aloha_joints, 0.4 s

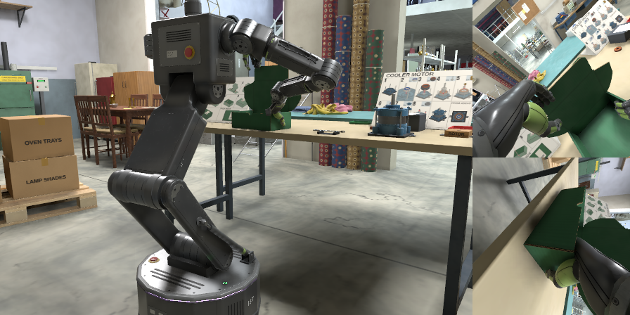R joints 44 56 -77 121 15 -41 -4, 459 -158 804, 64 -21 -74, 27 96 -4, 3, tips 11 37 123, 17 55 123, 4 56 123, -12 56 121, -27 56 109. L joints 91 32 -74 113 56 -75 56, 500 15 1082, 22 -10 -97, -87 44 -24, 40, tips 15 -19 124, 21 -74 125, 4 -74 125, -13 -75 122, -28 -77 109. Torso joints 397. Base. Camera -1125 -916 968, 83 53 -18, 54 -84 -1
[1.594, 0.558, -1.287, 1.978, 0.979, -1.314, 0.969, 0.41, 0.015, -0.019, 0.124, 0.021, -0.074, 0.125, 0.004, -0.074, 0.125, -0.013, -0.075, 0.122, -0.028, -0.077, 0.109, 0.766, 0.980, -1.336, 2.105, 0.261, -0.722, -0.077, 0.03, 0.011, 0.037, 0.123, 0.017, 0.055, 0.123, 0.004, 0.056, 0.123, -0.012, 0.056, 0.121, -0.027, 0.056, 0.109, 0.397, 0.000, 0.000, 0.000]

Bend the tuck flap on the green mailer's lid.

[1.657, 0.337, -1.316, 1.735, 0.867, -1.461, 1.139, 0.41, 0.015, -0.019, 0.124, 0.021, -0.074, 0.125, 0.004, -0.074, 0.125, -0.013, -0.075, 0.122, -0.028, -0.077, 0.109, 0.719, 0.973, -1.331, 2.077, 0.174, -0.698, -0.053, 0.00, 0.020, 0.075, 0.102, 0.020, 0.037, 0.115, 0.005, 0.049, 0.120, -0.012, 0.052, 0.119, -0.027, 0.056, 0.109, 0.397, 0.000, 0.000, 0.000]
